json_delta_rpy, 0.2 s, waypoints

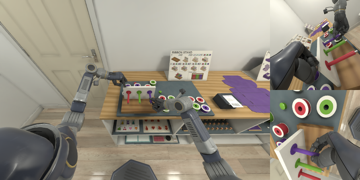R 526 5 126, 44 88 -20, 7 -25 -97, 5, tips 11 35 124, 24 55 124, 5 56 124, -10 40 58, -21 40 53. L 558 214 185, 16 -41 -90, -30 85 -44, 0, tips 21 -44 80, 17 -51 125, 6 -44 74, -10 -40 66, -22 -39 60. Base. Head 14 45. Camera 109 19 629, 68 17 -71, 25 -97 0

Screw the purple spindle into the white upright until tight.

{"right": {"position": {"x": 0.7, "y": 0.4, "z": -0.9}, "rotation": {"roll": 11.4, "pitch": 2.9, "yaw": 0.8}, "grip": 0.00, "thumb": {"thumb_x": 9.7, "thumb_y": 32.7, "thumb_z": -16.0}, "index": {"index_x": -3.0, "index_y": -10.9, "index_z": -4.3}, "middle": {"middle_x": -0.1, "middle_y": -13.1, "middle_z": -7.0}, "ring": {"ring_x": -0.1, "ring_y": 0.1, "ring_z": -0.2}, "little": {"little_x": 0.3, "little_y": 0.3, "little_z": -0.5}}, "left": {"position": {"x": -0.2, "y": -1.0, "z": -14.0}, "rotation": {"roll": 0.9, "pitch": 0.9, "yaw": -0.2}, "thumb": {"thumb_x": -0.1, "thumb_y": -0.6, "thumb_z": 0.5}, "index": {"index_x": -0.1, "index_y": 1.6, "index_z": -0.9}, "middle": {"middle_x": -0.2, "middle_y": 0.2, "middle_z": 0.1}, "ring": {"ring_x": 0.0, "ring_y": 0.0, "ring_z": -0.1}, "little": {"little_x": 0.1, "little_y": 0.0, "little_z": 0.0}}}
